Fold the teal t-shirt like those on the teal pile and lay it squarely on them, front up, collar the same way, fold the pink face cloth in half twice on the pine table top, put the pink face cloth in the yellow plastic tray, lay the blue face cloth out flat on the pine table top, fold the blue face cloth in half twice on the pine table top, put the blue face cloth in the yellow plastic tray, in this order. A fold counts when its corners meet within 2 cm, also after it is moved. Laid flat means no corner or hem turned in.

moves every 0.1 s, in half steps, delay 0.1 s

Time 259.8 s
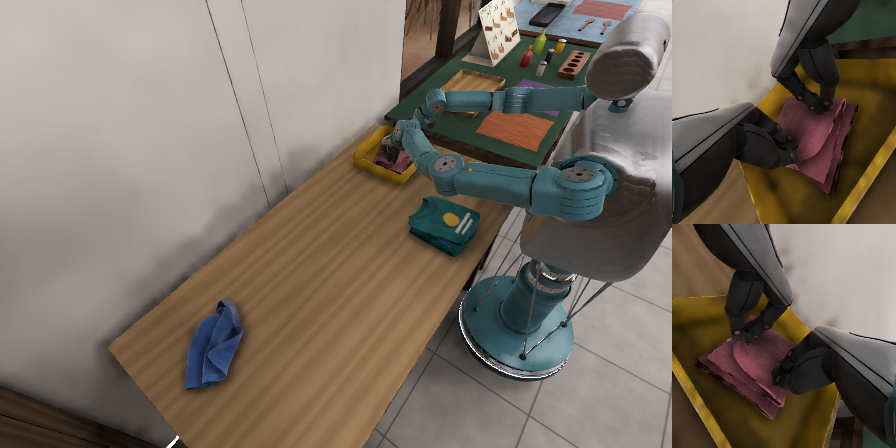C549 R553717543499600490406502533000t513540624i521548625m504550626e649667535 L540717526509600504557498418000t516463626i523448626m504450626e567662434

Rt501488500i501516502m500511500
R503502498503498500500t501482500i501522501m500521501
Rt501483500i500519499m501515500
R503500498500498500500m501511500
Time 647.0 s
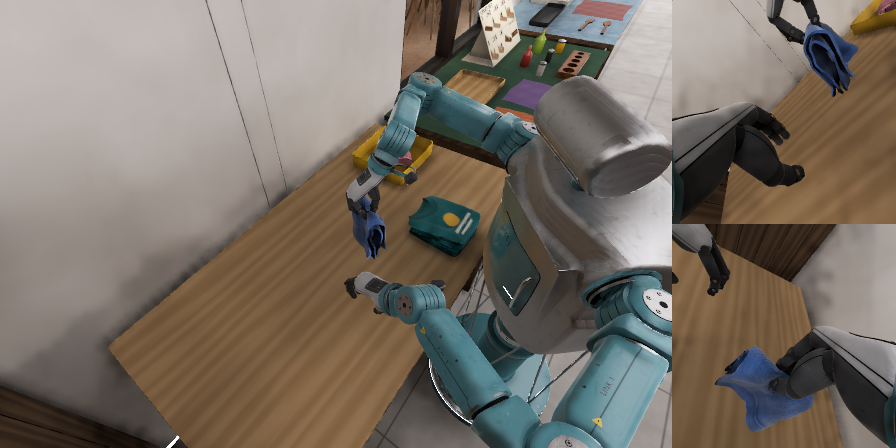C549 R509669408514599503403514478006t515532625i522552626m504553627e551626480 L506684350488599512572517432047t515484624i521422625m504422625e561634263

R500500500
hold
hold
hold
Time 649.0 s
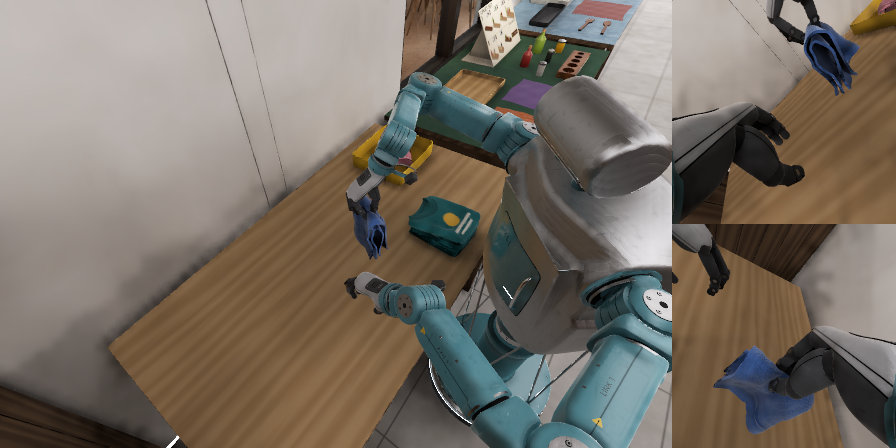C549 R509669407514599503403514478006t515532625i522552626m504553627e551626480 L506684350488599512572517432047t515484624i521422625m504422625e561634263

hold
B499499499
B496493495
B491484489
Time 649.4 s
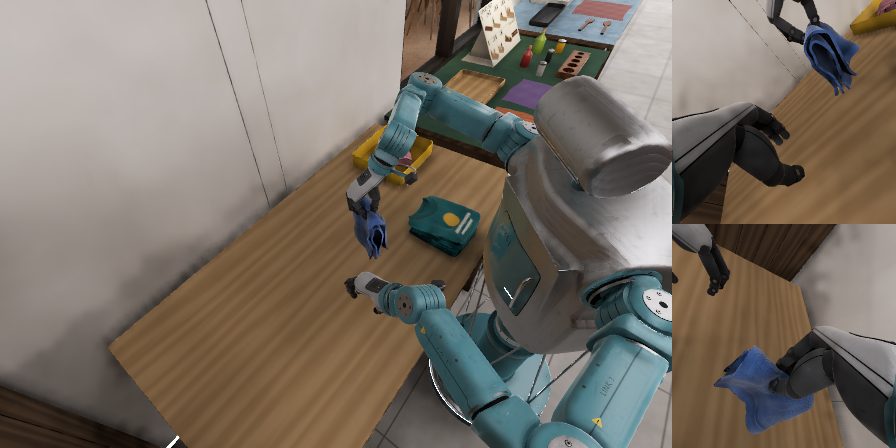C549 R509669408514599503403514478006t515532625i522552626m504553627e551626481 L506684351488599512571517432047t515484624i521422625m504422625e561634263

B484473482
B478464476
L502498504 B474456471
B471451467
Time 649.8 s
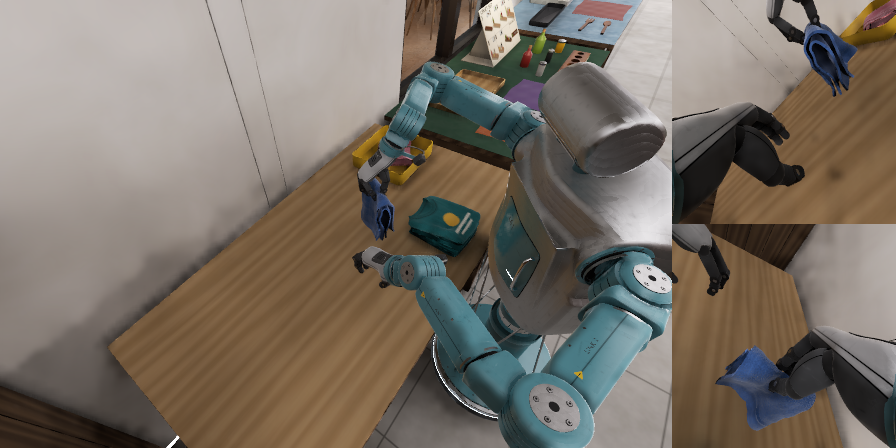C549 R518669429514599502402514484006t514532625i522552626m504553627e563626496 L512684372489599513567517428047t515484624i521422625m504422625e561634278

B468448464
B467446463
B467446464
B469449466
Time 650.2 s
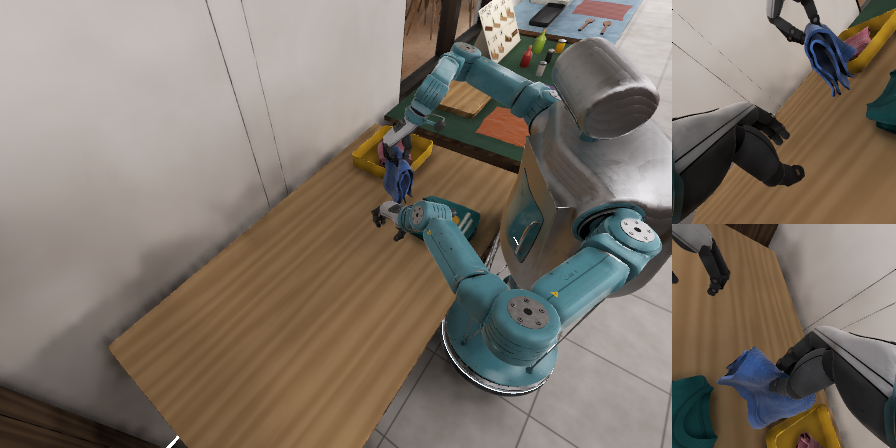C549 R539669465514599501401514495006t514532625i522552626m504553627e590626526 L526684410490599514559517421047t515484624i521422625m504422625e564634310

B472454469
B476460473
B481468478
B486477484
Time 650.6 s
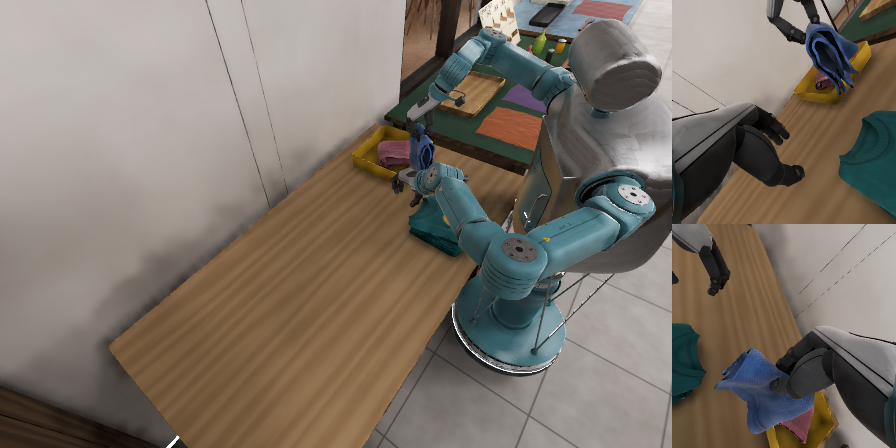C549 R559669494514599499401514504006t513532625i522552626m504554627e617626551 L541683440491599515551517416047t515484624i521422625m504422625e570634338

B492487491
hold
hold
hold
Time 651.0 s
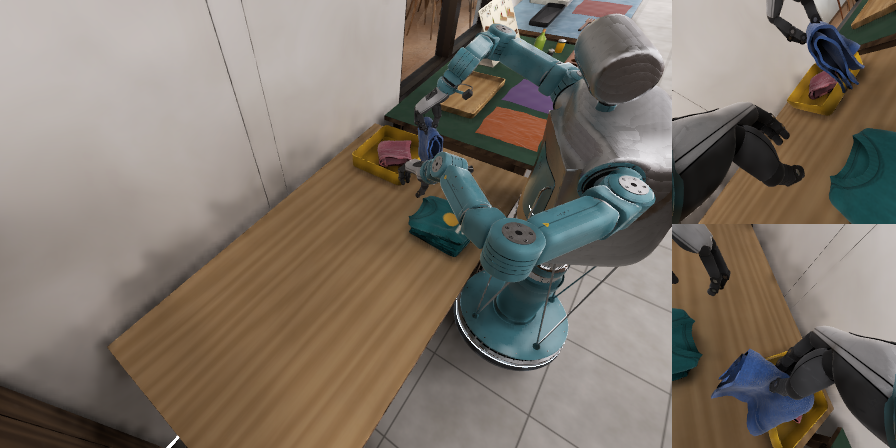C549 R564669501514599499401514507006t513532625i522551626m504554627e626626558 L545684447491599515549517415047t515484624i521422625m504422625e573634347

hold
hold
hold
hold
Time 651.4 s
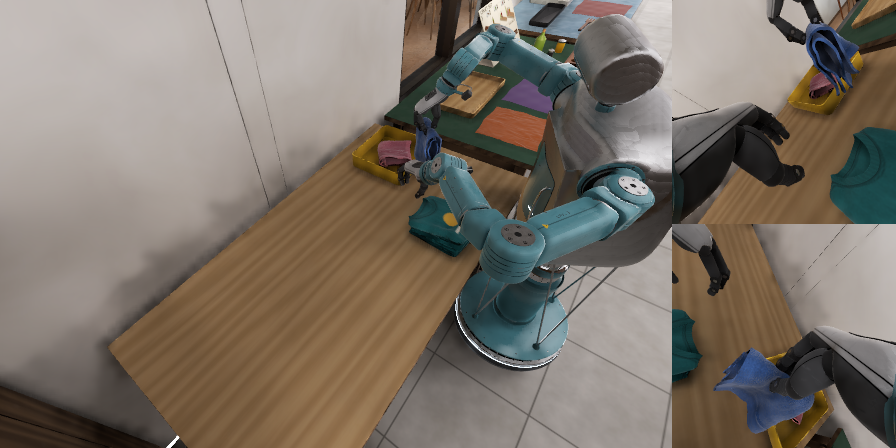C549 R564669500514599499401514506006t513532625i522551626m504554627e626626558 L545684446492599515549517415047t515484624i521422625m504422625e572634347

hold
hold
hold
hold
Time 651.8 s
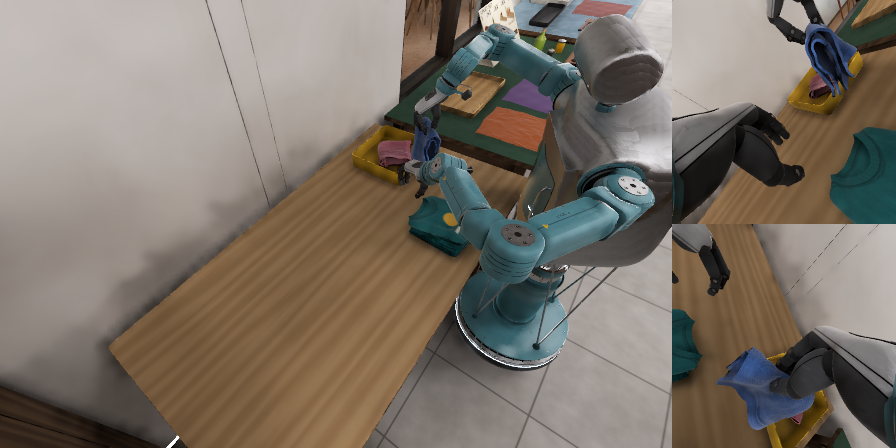C549 R564669500514599499401514507006t513532625i522551626m504554627e626626558 L545684446492599515549517415047t515484624i521422625m504422625e573634347

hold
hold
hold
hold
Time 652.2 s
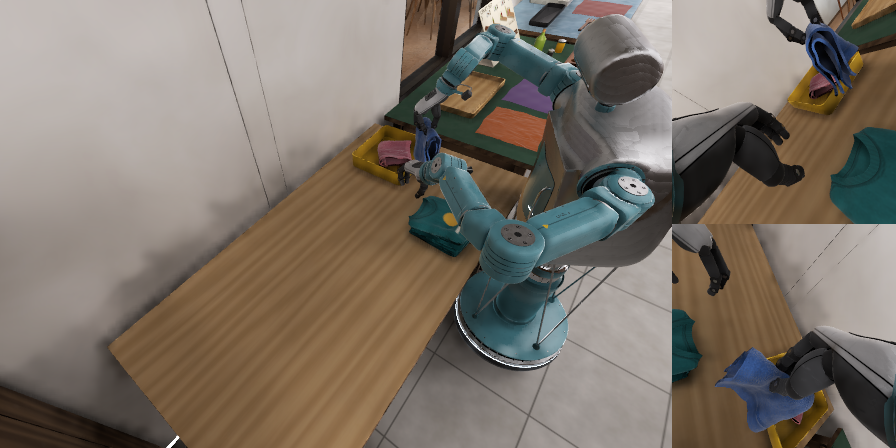C549 R564669500514599499401514507006t513532625i522551626m504554627e626626558 L545684446492599515549517415047t515484624i521422625m504422625e573634347

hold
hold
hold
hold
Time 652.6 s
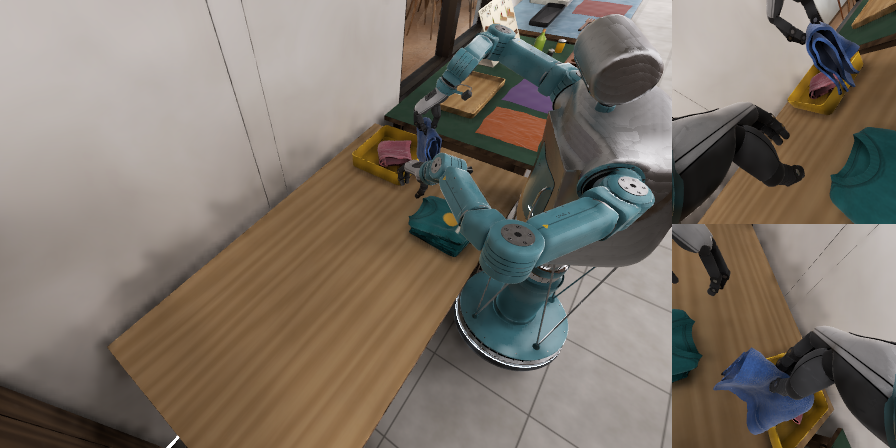C549 R564669500514599499401514506006t513532625i522551626m504554627e626626558 L545684446492599515549517415047t515484624i521422625m504422625e573634347

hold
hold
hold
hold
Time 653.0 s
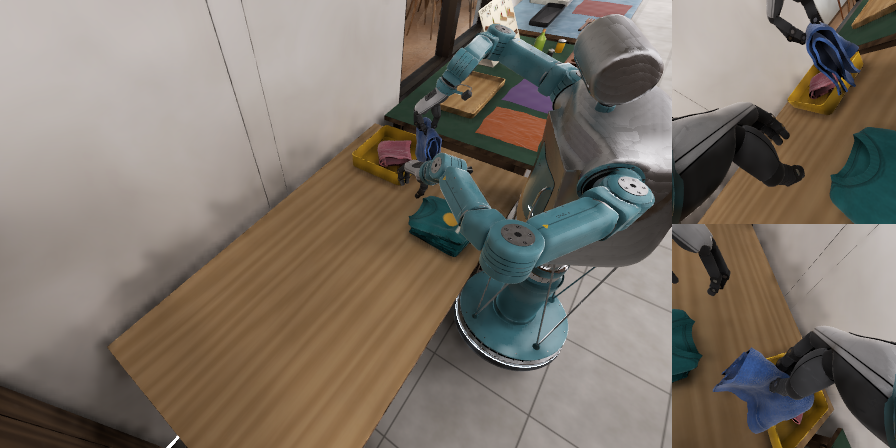C549 R564669500514599499401514507006t513532625i522551626m504554627e626626558 L545684446492599515549517415047t515484624i521422625m504422625e573634347

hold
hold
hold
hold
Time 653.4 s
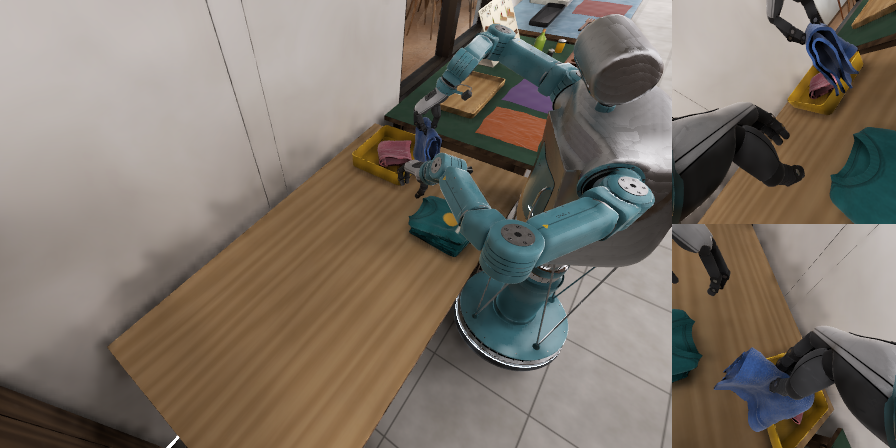C549 R564669500514599499401514507006t513532625i522551626m504554627e626626558 L545684446492599515549517415047t515484624i521422625m504422625e573634347

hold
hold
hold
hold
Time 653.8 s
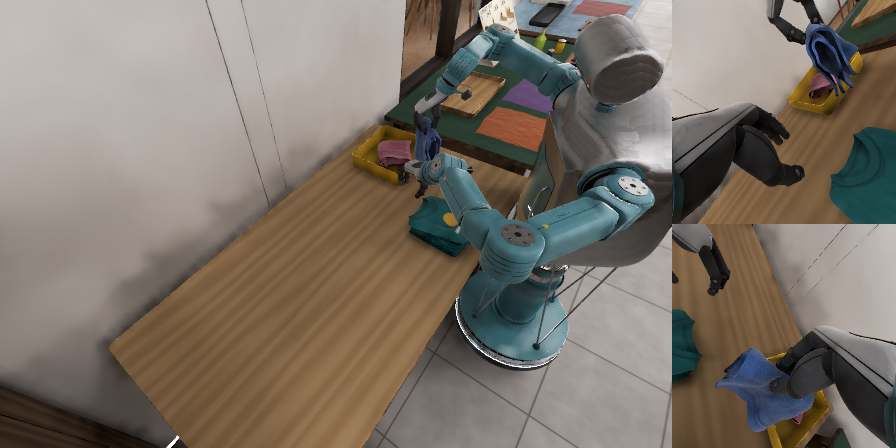C549 R564669500514599499401514507006t513532625i522551626m504554627e626626558 L545684446492599515549517415047t515484624i521422625m504422625e573634347

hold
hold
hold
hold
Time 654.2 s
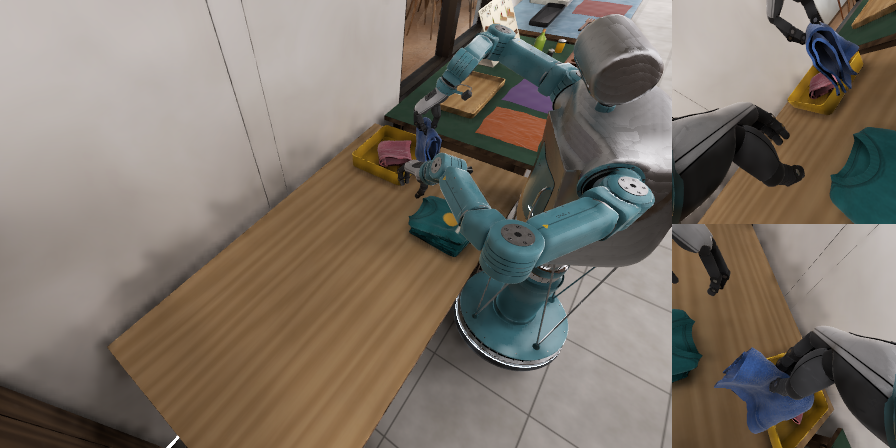C549 R564669500514599499401514507006t513532625i522551626m504554627e626626558 L545684446492599515549517415047t515484624i521422625m504422625e573634347

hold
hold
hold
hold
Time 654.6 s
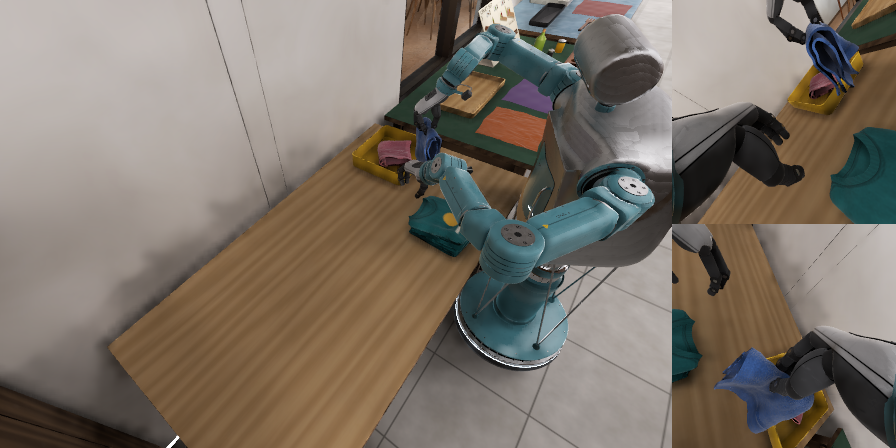C549 R564669500514599499401514507006t513532625i522551626m504554627e626626558 L545684446492599515549517415047t515484624i521422625m504422625e573634347

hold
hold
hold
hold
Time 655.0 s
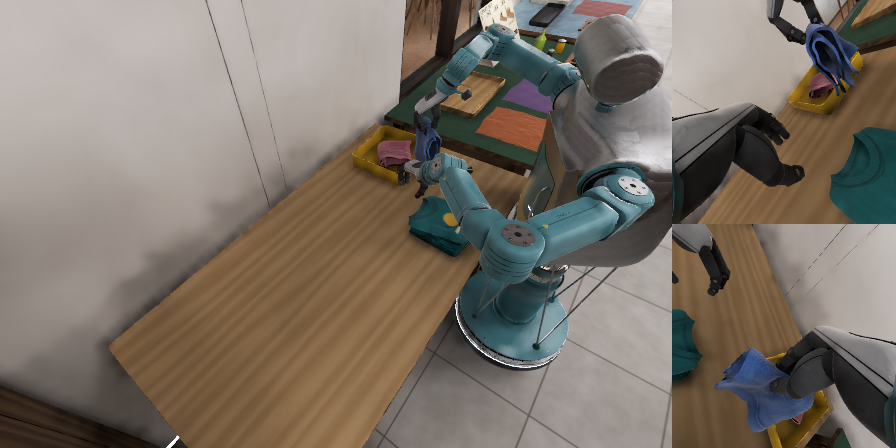C549 R564669500514599499401514507006t513532625i522551626m504554627e626626558 L545684446492599515549517415047t515484624i521422625m504422625e573634347

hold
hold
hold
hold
R497500513500500498500 L496500516500504500500
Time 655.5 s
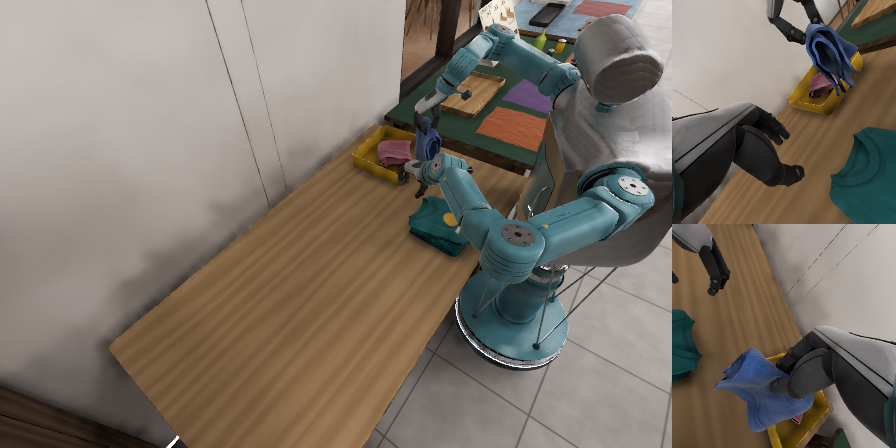C549 R564669500514599499401514507006t513532625i522551626m504554627e626626558 L545684446492599515549517415047t515484624i521422625m504422625e573634347

R492500527 L491502529500508500500
R489502531499500496500 L488504536500510500500
R491502531501500496500 L488504536500510500500
R491502529501500496500 L488504534500510500500
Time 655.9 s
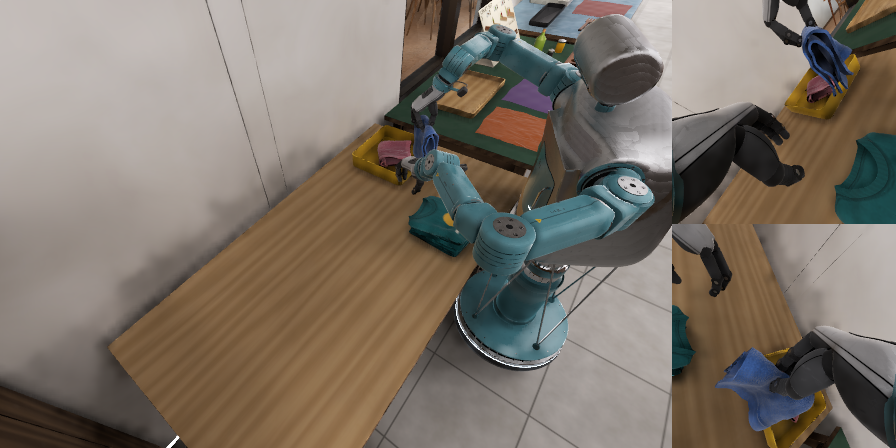C549 R563669505516599499402516506006t513532625i522551626m504554627e627627559 L543684452493599515544517412047t515484624i521422625m504422625e570634351

R491502531499500496500 L488504536500510500500
R491502531499500496500 L490506535500510500500
R491504531 L490506535500510500500
R493504529501500496500 L490506533500510500500
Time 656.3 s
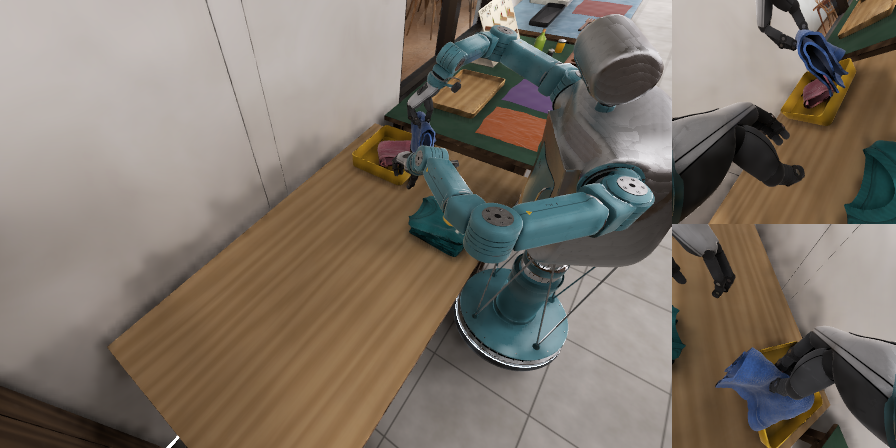C549 R561670512519598499402519506006t513532625i522551626m504553627e629628561 L541685460494599515537517409047t515484624i521422625m504422625e568635359

R491504531 L488506536500510500500
R491504531501498496500 L488506536500510502500
R491506531499498496500 L488506534500510502500
R491506529499500496500 L490508533500510500500
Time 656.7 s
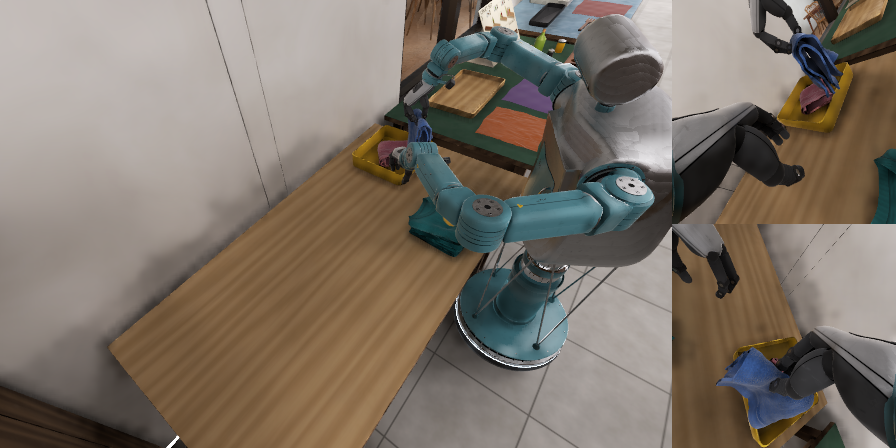C549 R559671519522598499403522506006t513532625i522551626m504553627e630629561 L539687468495599516530517406047t515484624i521422625m504422625e566637367

R491504529 L490508535500510500500
R491504531501500496500 L488508536500510500500e495508540
R491506531501500496500 L488508534500510500500e497508540
R491508531501500496500 L488508534500510500500
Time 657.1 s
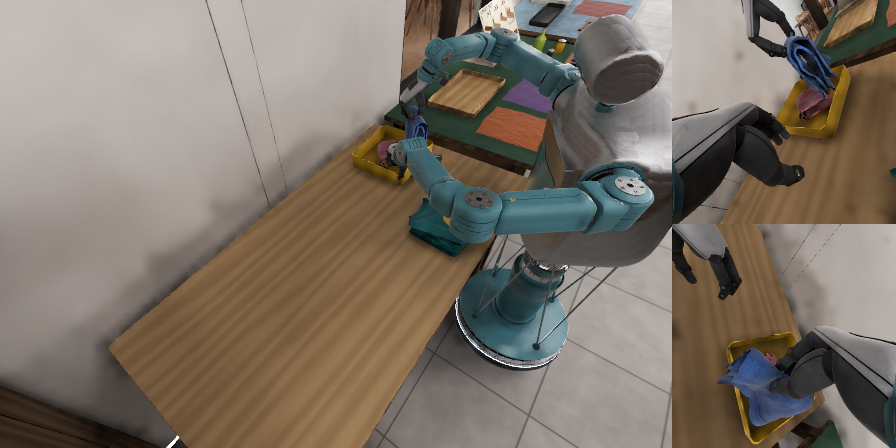C549 R557672525525597499403525506006t513531625i522551626m504553627e631630562 L536688475497599516523516404047t515484624i521422625m504422625e564639375

R491508531499500496500 L490508535500510500500
R493510531499500496500 L490510535500510502500
R491510529501500496500 L488512536500510502500
R491510529501500496500 L488512534502510500500
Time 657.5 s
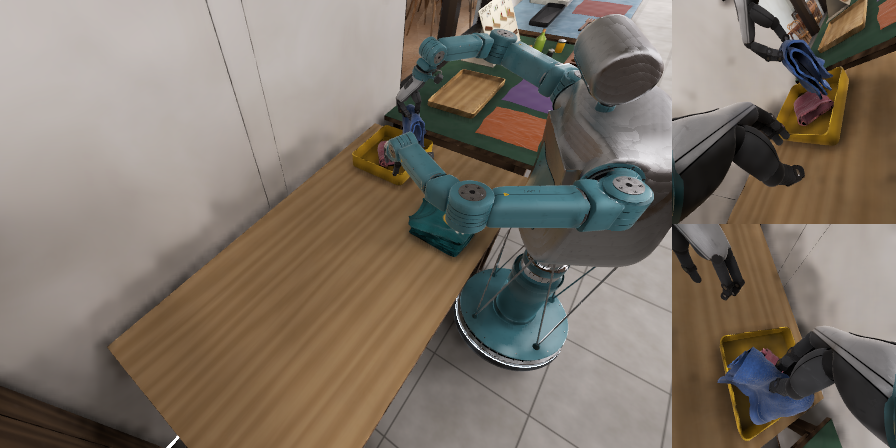C549 R556674532528596498404528505006t513531625i522551626m504553627e631631562 L534690483497599516515516403047t515484624i521422625m504422625e564643384

R491510529 L488510534500510500500
R491510531499500496500e498500499 L488512536500510500500
R491512531e498500499 L491512537500510502500
R491514531501498496500e495502497 L488514536500510502500
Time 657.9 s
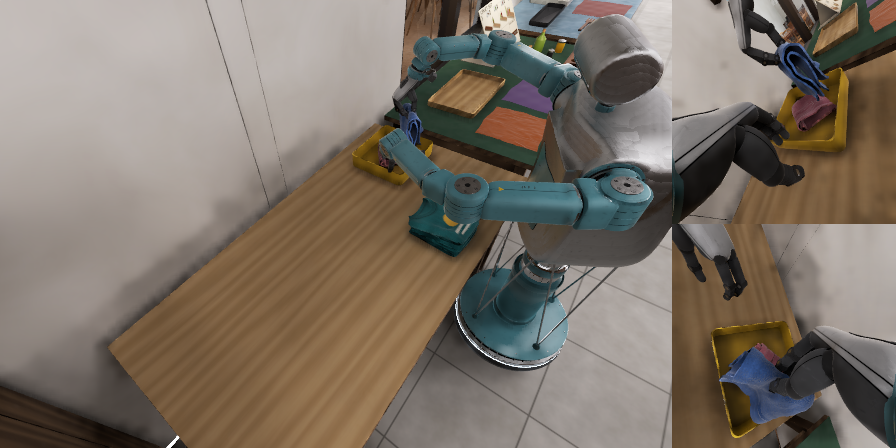C549 R554676538531595498405531505006t513531626i522551626m504553627e630632562 L532693490499599517508517402047t515484624i521422625m504422625e566647395

R493514531501498496500 L488512534500510502500
R493514529501500496500 L488512536500510500500
R492512527 L490514533500510500500
R494508518500500498500 L495510520
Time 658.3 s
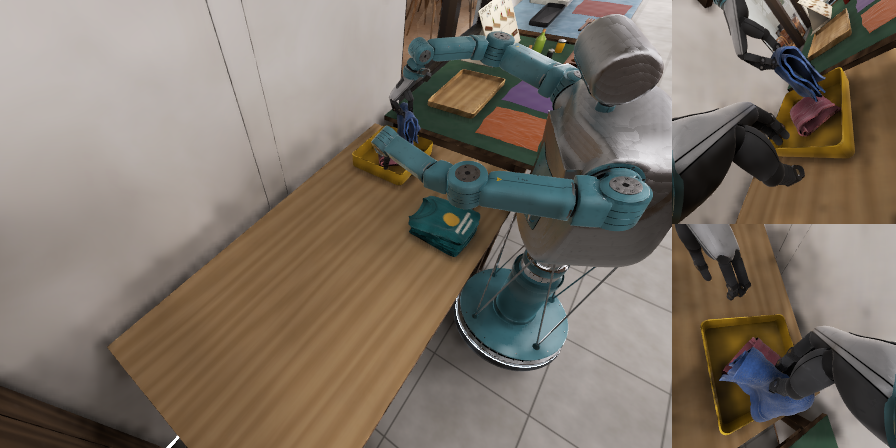C549 R552679545534594499406534505006t513531626i522551626m504553626e629632561 L529695498500599517500517401047t515484624i521422625m504422625e571649409

hold
hold
hold
hold
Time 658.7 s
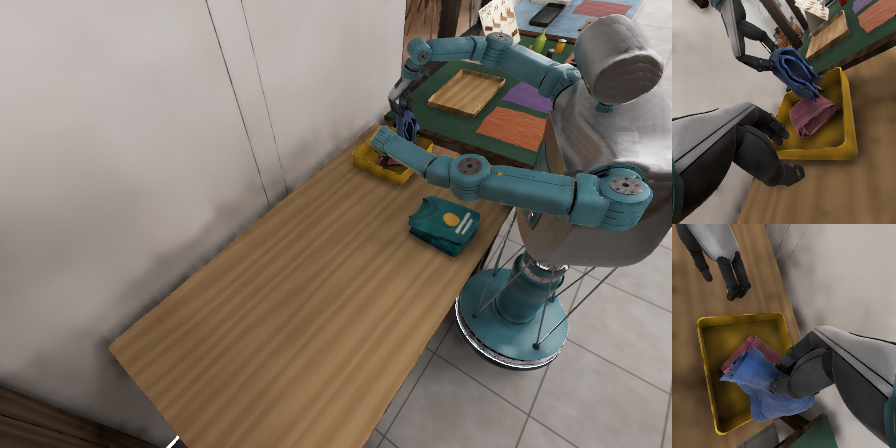C549 R552680546534594498406534505006t513531626i522551626m504553626e628633561 L529696499500599517498517401047t515484624i521422625m504422625e574649416

hold
hold
hold
hold
hold
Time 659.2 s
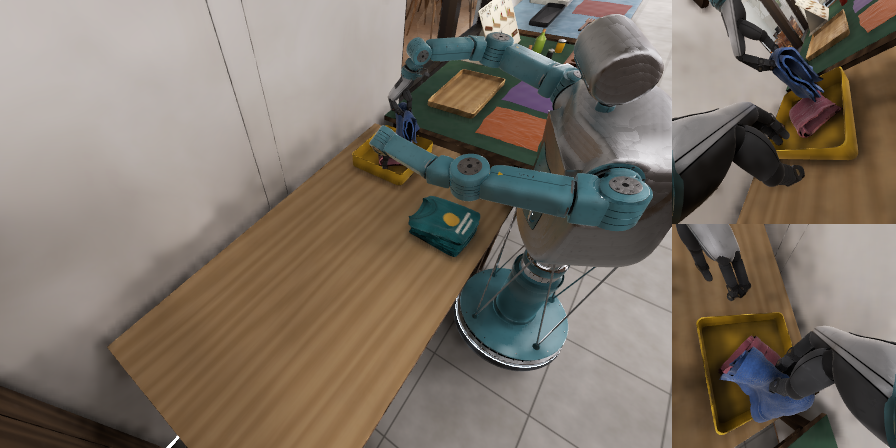C549 R552680546534594498406534505006t513531626i522551626m504553626e628633561 L529696499500599517499517401047t515484624i521422625m504422625e574649416

hold
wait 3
R506506501
R515512501
R515514502
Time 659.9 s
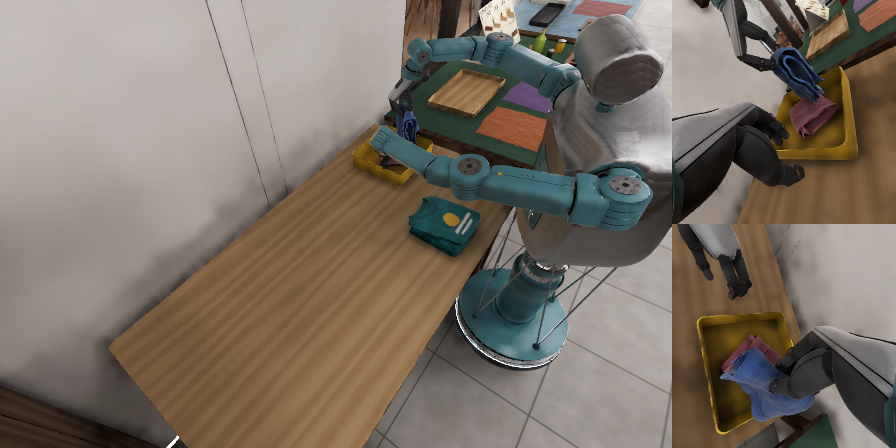C549 R552680546534594499406534505006t513531626i522551626m504553626e629633561 L529696499500599517499517401047t515484624i521422625m504422625e574649416

R513514501500500502500
R509516502
R507516502500500502500
R502518500499500502500
